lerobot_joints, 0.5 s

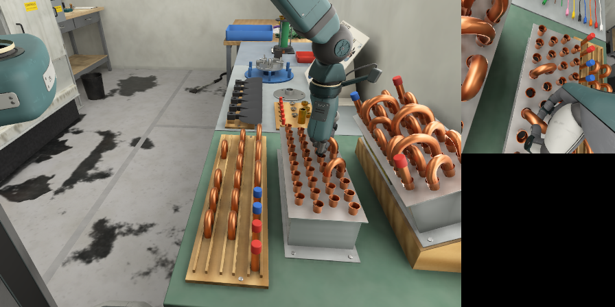R joints 13 67 68 45 141, 687 -138 106, 55 26 -79, -71 -35 -61, 2, tips 18 34 105, 19 56 106, 7 45 63. Torso joints 847. Base. Camera 194 -584 468, 39 75 -53, 89 -46 -1
{"j1.pos": 13.3, "j2.pos": 67.1, "j3.pos": 67.5, "j4.pos": 44.8, "j5.pos": 140.7, "grip.pos": 2, "thumb_x.pos": 18.3, "thumb_y.pos": 33.9, "thumb_z.pos": 104.7, "index_x.pos": 18.8, "index_y.pos": 56.5, "index_z.pos": 106.2, "middle_x.pos": 6.6, "middle_y.pos": 44.7, "middle_z.pos": 62.9, "t1.pos": 847.1, "forward.pos": 0.0, "left.pos": 0.0, "turn_left.pos": 0.0}

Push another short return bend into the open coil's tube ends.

{"j1.pos": 13.3, "j2.pos": 67.6, "j3.pos": 66.8, "j4.pos": 45.6, "j5.pos": 140.8, "grip.pos": 0, "thumb_x.pos": 18.3, "thumb_y.pos": 32.9, "thumb_z.pos": 104.3, "index_x.pos": 18.1, "index_y.pos": 56.6, "index_z.pos": 106.0, "middle_x.pos": 6.6, "middle_y.pos": 44.7, "middle_z.pos": 62.8, "t1.pos": 845.8, "forward.pos": 0.0, "left.pos": 0.0, "turn_left.pos": 0.0}
